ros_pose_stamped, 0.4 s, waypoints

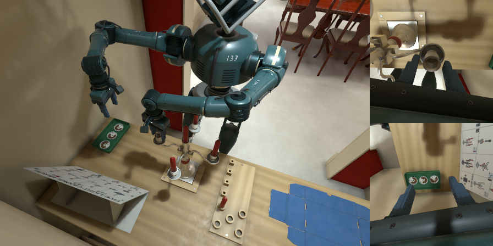R 437 -339 361, 0 0 -100, 98 21 -1, 66. L 408 -138 254, 0 3 -100, -17 -98 -3, 46. Base. Camera 840 176 961, -59 -26 -77, -41 91 1
right_pose: {position: {x: 0.4369, y: -0.3395, z: 0.3615}, orientation: {x: -0.630, y: -0.776, z: 0.003, w: 0.001}}
right_gripper: {position: 0.0658}
left_pose: {position: {x: 0.4076, y: -0.1380, z: 0.2544}, orientation: {x: -0.996, y: 0.086, z: 0.002, w: 0.017}}
left_gripper: {position: 0.0456}
base: {forward: 0.0000, left: 0.0000, turn_left: 0.000}

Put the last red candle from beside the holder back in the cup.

right_pose: {position: {x: 0.4365, y: -0.3400, z: 0.3620}, orientation: {x: -0.630, y: -0.776, z: -0.002, w: 0.006}}
left_pose: {position: {x: 0.4365, y: -0.0808, z: 0.3244}, orientation: {x: -0.996, y: 0.086, z: 0.002, w: 0.020}}
base: {forward: -0.0006, left: 0.0003, turn_left: 0.000}
